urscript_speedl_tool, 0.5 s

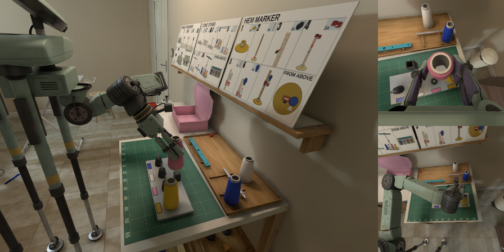R -31 339 531, 63 78 0, 9 -7 -99, 49. Base. Camera 549, 2 43 90, 100 -4 0

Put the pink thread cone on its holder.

speedl(in_tool([-0.093, -0.039, 0.030, 0.20, 0.00, -0.09]), a=5)
rq_move(170)
set_base([0.000, 0.000, 0.000])
